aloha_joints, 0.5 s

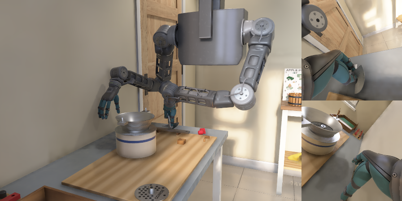R joints -30 10 33 134 35 -75 -15, 332 -413 130, 0 0 -100, 100 0 0, 96, tips 15 -12 123, 21 106 124, 4 106 125, -13 107 122. L joints 29 -4 -93 93 60 -74 -58, 79 -193 35, 0 0 -100, 87 49 1, 11, tips 15 -35 123, 23 -56 125, 6 -66 125, -10 -40 64. Torso joints 519. Base. Camera 1388 353 449, -87 -45 -19, -45 89 -2
[0.508, -0.065, -1.618, 1.621, 1.047, -1.289, -1.017, 0.12, 0.015, -0.035, 0.123, 0.023, -0.056, 0.125, 0.006, -0.066, 0.125, -0.010, -0.040, 0.064, -0.518, 0.181, 0.573, 2.343, 0.614, -1.315, -0.268, 1.00, 0.015, -0.012, 0.123, 0.021, 0.106, 0.124, 0.004, 0.106, 0.125, -0.013, 0.107, 0.122, 0.519, 0.000, 0.000, 0.000]

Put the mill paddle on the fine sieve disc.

[0.541, -0.065, -1.573, 1.726, 1.054, -1.357, -0.908, 0.00, 0.016, -0.044, 0.120, 0.023, -0.053, 0.124, 0.006, -0.060, 0.123, -0.010, -0.041, 0.058, -0.517, 0.181, 0.572, 2.343, 0.614, -1.315, -0.268, 1.00, 0.015, -0.012, 0.123, 0.021, 0.106, 0.124, 0.004, 0.106, 0.125, -0.013, 0.107, 0.122, 0.519, 0.000, 0.000, 0.000]
